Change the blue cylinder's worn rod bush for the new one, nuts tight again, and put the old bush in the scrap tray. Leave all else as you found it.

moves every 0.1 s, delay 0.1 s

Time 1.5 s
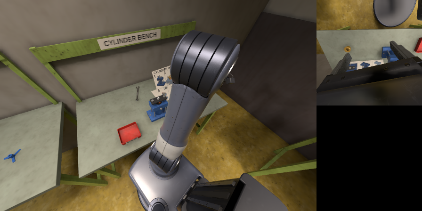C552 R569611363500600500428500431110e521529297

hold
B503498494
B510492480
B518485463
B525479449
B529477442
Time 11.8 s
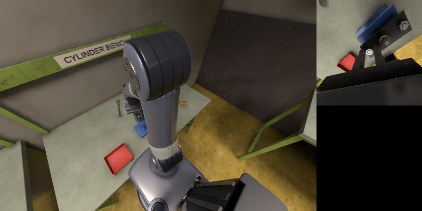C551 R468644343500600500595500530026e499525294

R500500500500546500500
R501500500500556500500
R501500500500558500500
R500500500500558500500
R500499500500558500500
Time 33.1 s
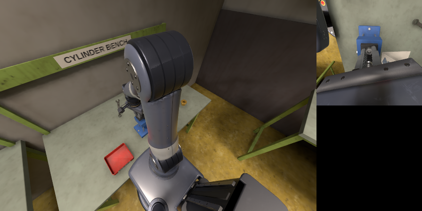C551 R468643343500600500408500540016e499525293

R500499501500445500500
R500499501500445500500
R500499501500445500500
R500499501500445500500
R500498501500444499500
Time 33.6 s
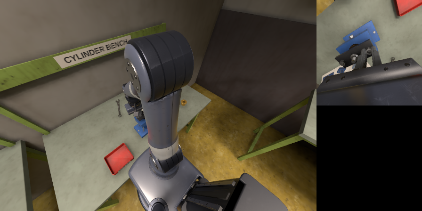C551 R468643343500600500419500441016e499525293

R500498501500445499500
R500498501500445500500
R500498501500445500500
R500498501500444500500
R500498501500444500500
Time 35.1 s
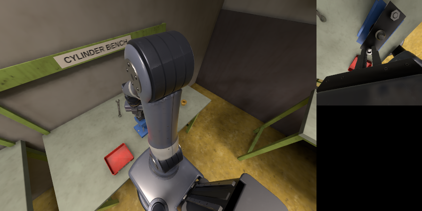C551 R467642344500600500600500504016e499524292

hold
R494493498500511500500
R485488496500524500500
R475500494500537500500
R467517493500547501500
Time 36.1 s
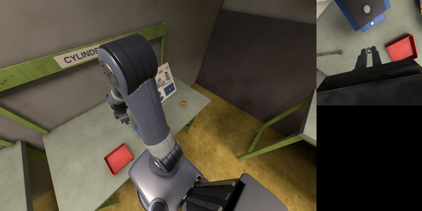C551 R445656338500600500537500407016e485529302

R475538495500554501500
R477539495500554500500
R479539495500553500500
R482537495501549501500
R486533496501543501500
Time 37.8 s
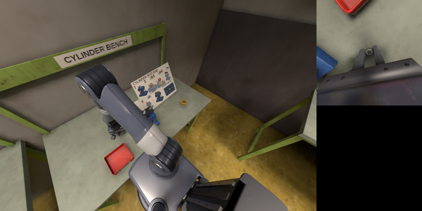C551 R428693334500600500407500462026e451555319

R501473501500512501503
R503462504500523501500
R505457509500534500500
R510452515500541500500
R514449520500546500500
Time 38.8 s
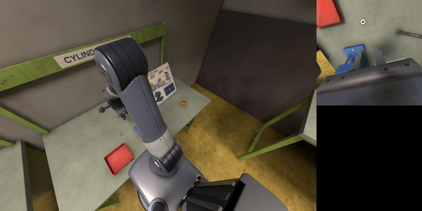C551 R440652349499600500434499575029e481532308

R545470522500548500500
R548476518500547500500
R549482514500544499500
R548489508500540499500
R545495503500537499500
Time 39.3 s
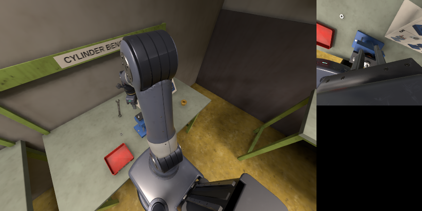C551 R464637360499600500516500599029e496527301

R539502498500532499500
R533507496500528499500
R525512496500523500500
R516515497500517500500
R508515498500509499500
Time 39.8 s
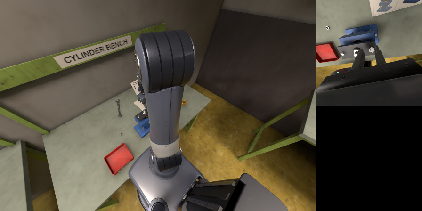C551 R483638360499600500568501573029e502525298

R502512499500503499500
R500509499
R500505500500500500471
hold
hold
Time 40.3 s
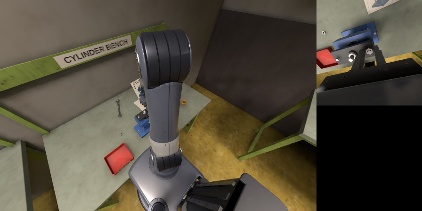C551 R485644359500600500574500567027e501526302

R500500500
hold
hold
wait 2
R500500500501489500500
R500500500501479500500
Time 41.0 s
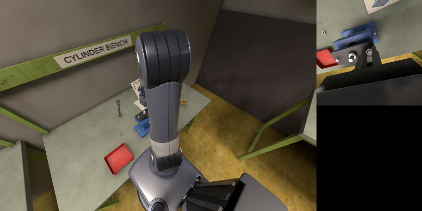C551 R485644360500600500573500568016e501526302

R501500500500475500500
R501500500500474500500
R501500500500473500500
R501500500500476500500
R501500500500485500500
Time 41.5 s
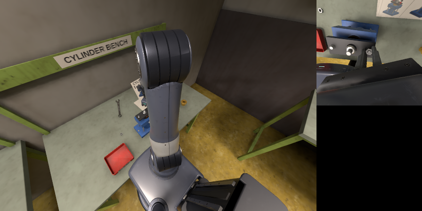C551 R485644359500600500536500593016e501526302

hold
hold
R501500500500477500500
R501500500500453500500
R501500500500444499500
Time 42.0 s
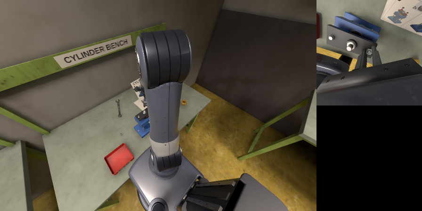C551 R485644359499600500505500600016e501526302

R501500500500444500500
R501500500500444500500
R501500500500445500500
R501500500500444500500
R501500500500444500500
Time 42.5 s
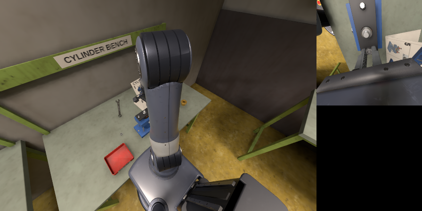C551 R485644359500600500416500554016e501526302

R501500501500444500500
R501500501500444500500
R501500501501444500500
R501500501501444500500
R500500501500443500500
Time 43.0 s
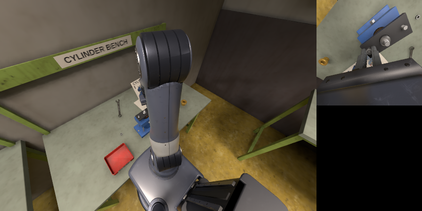C551 R486644359500600500412500453016e501526302

R500500500500445500500
R500500500500445500500
R500500500500445500500
R500500500500444500500
R500500500500444500500
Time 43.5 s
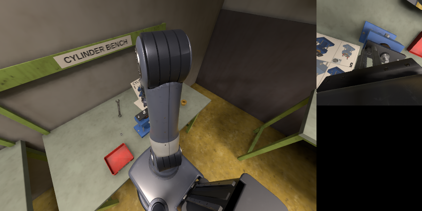C551 R486644359500600500496500400016e501526302

R500500500500444500500
R500500500500444500500
R500500500500445500500
R500500500500445500500
R500500499500450501500
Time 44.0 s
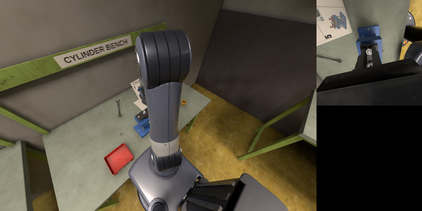C551 R486644359500600500585500447016e501526302

R500500499500457501500
R500500499500471500500
R501500499500484500510
hold
hold
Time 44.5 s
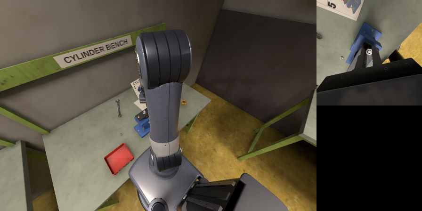C551 R486644359500600500600500502021e501526301

hold
R500500500500504500500
R500500500500524500500
R500500500500546500500
R500499500500556500500
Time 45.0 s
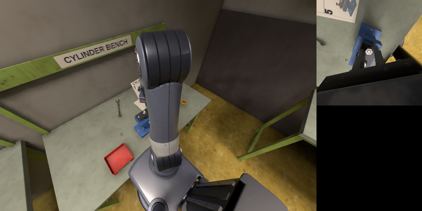C551 R486644359500600500597500477026e501526301

R500499500500557500500
R500500500500558500500
R500500500500558500500
R500500500500558500500
R501500500500558500500
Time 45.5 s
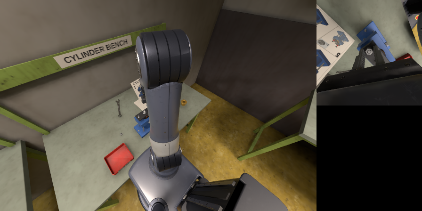C551 R485644359500600500525500403026e501526301

R501500500500557500500
R500500500500558500500
R500500500500558500500
R500499500500558500500
R500499500500558500500
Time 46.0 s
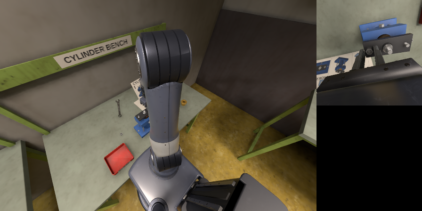C551 R486644359500600500434500425026e501526302

R500500500500558500500
R501500500500557500500
R501500500500557500500
R500500499500558500500
R500500499500558500500
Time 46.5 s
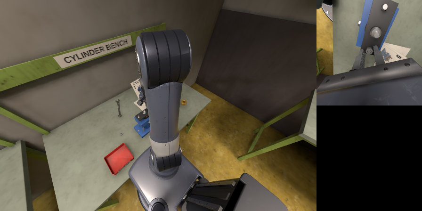C551 R486644359500600500406500535026e501526302

R500499500501558500500
R500499500501558500500
R500500500500557500500
R500500500500557500500
R501500500500558500500
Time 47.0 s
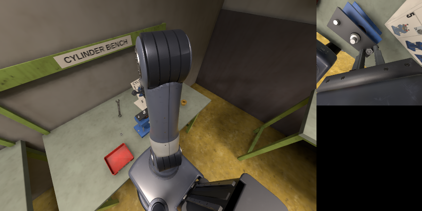C551 R485644359500600500476500597026e501526301

R501500500500554500474
R500500500500534500500
hold
hold
hold
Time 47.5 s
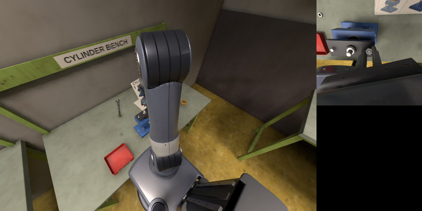C551 R486644359500600500548500588016e501526302

hold
R500499500500476500500
R500499500500451501500
R500499500500442501500
R500499500500441500500
R500499500500441500500
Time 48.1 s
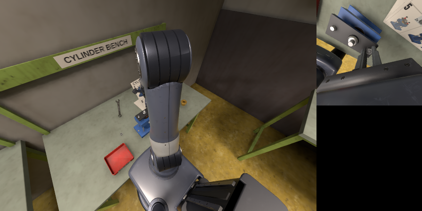C551 R486644359500600500482500598016e501526302

R500499500500441500500
R500499500500442500500
R500499500500442500500
R500499499500442500500
R500499499500441500500
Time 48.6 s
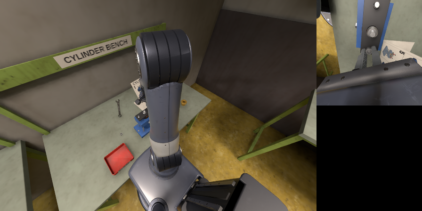C551 R485644359500600501404500528016e501526301

R501499499499442500500
R501499499499442500500
R501499499500441500500
R501499499500441500500
R501499499500441500500
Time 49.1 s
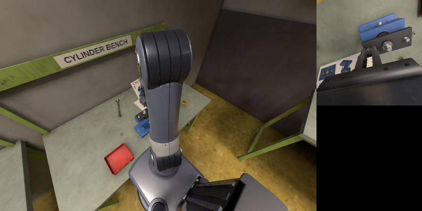C551 R485644359500600500432500427016e502526301

R501499500500442499500
R501499500500441499500
R501499500500442500500
R501499500500442500500
R501499500500442500500
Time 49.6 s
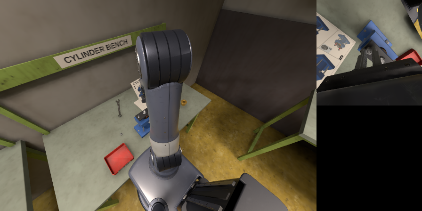C551 R485644359499600500533500406016e502526301

R501499500500441500500
R501499500500443500500
R501499500500447500500
R501499500501456500500
R501500500501471500500
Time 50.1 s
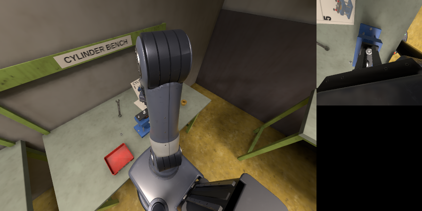C551 R486644359500600500598500481016e502526301

R501500500500485500510
R501500500500494500500
hold
R500499500
R500499500500504500500
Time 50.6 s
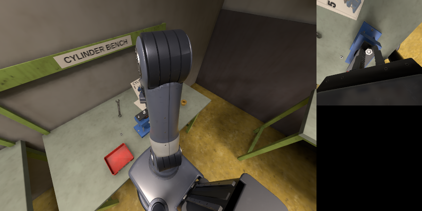C551 R486644359500600500600500502026e501526301

R500500500500524500500
R500500500500546500500
R500500500500556500500
R500500500500558500500
R500500500500559500500
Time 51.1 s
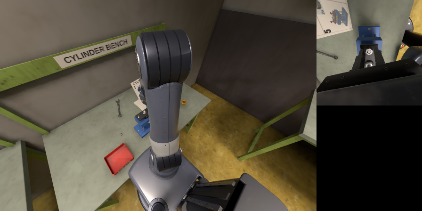C551 R486644359500600500579500439026e501526301

R501500500500558500500
R501499500500558500500
R500499500500558500500
R500500500500558500500
R500500499500558500500
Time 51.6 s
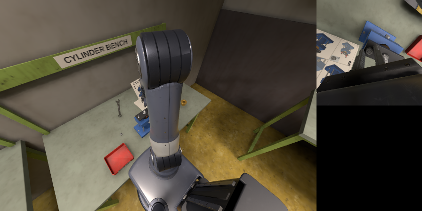C551 R486644359500600500482500402026e501526301

R500500499500558500500
R500500500500557500500
R500500500500558500500
R501499500500559500500
R501499500500558500500
